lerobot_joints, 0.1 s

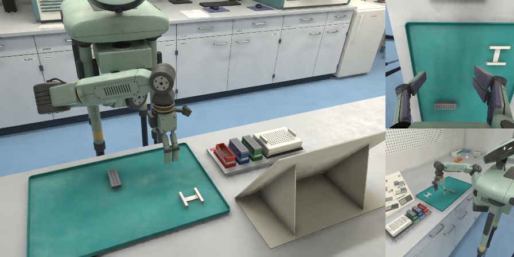R joints 59 107 -65 117 -63 103 -26, 606 27 996, 1 1 -100, 100 1 1, 98. Torso joints 605. Base. Camera 1384 -217 1600, -77 33 -54, 38 92 3
{"j1.pos": 59.2, "j2.pos": 107.3, "j3.pos": -65.1, "j4.pos": 116.8, "j5.pos": -62.9, "j6.pos": 102.5, "j7.pos": -25.8, "grip.pos": 82, "t1.pos": 605.0, "forward.pos": 0.0, "left.pos": 0.0, "turn_left.pos": 0.0}

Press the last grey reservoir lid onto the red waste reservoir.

{"j1.pos": 68.7, "j2.pos": 107.1, "j3.pos": -64.9, "j4.pos": 117.4, "j5.pos": -62.6, "j6.pos": 103.0, "j7.pos": -34.7, "grip.pos": 82, "t1.pos": 604.6, "forward.pos": -0.1, "left.pos": 0.0, "turn_left.pos": 0.0}
